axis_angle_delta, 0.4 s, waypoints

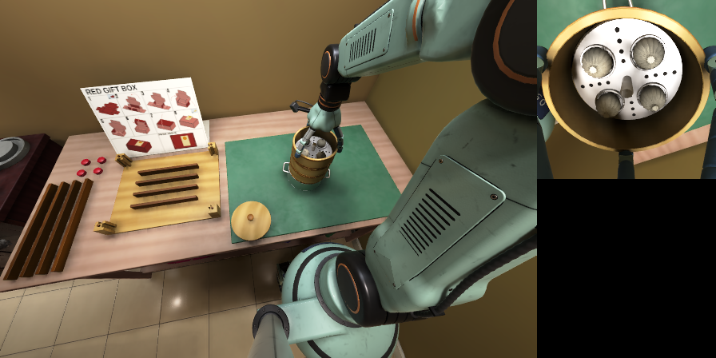R 405 -22 236, 0 0 -100, 49 -87 0, 142, tips 0 -82 146, 70 40 147, -69 39 147. Base. Camera 33 200 705, 48 -8 -87, -16 -99 0

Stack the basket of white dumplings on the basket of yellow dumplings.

position: 0.0 -0.1 -0.2; rotation: -0.97 0.20 -0.16 0.2; gripper: 13.0; thumb: 0.0 1.2 0.3; index: -1.9 -0.8 0.5; middle: 1.9 -1.2 0.4
base: 0.0 0.0 0.0
